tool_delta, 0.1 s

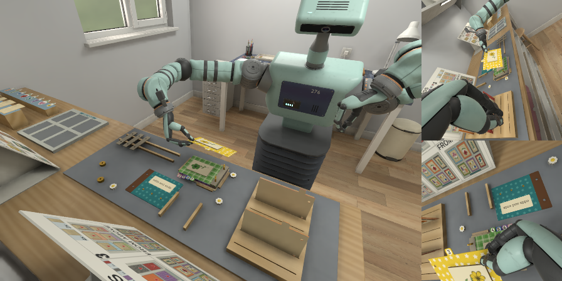R -59 383 529, 92 33 -23, -40 83 -40, 0, tips 13 34 103, 18 42 105, 3 41 105. L 366 292 478, 0 100 0, 100 0 6, 0, tips 12 -34 104, 18 -42 105, 4 -41 105. Base. Camera 1345, 1 58 81, 100 -2 0

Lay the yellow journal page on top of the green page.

R495518492503497518500t505531481i498479487m502488493 L500500500500500500500t501496499i500503499m500501500 B500500500
